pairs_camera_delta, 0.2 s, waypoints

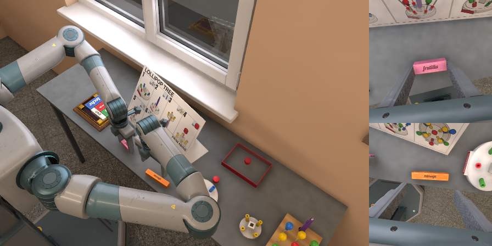R -121 172 1212, -1 60 80, 76 52 -39, 103. L -269 101 1404, -1 61 79, 68 59 -44, 70. Base. Camera 1208, 1 -61 -80

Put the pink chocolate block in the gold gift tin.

R: position x=-1 y=+0 z=+0 rotation rx=-0.1 ry=+0.2 rz=+0.4 | L: position x=+0 y=-3 z=-4 rotation rx=+0.0 ry=+0.1 rz=+0.0 grip=-14 | base forward=+0 left=+0 turn_left=+0.0
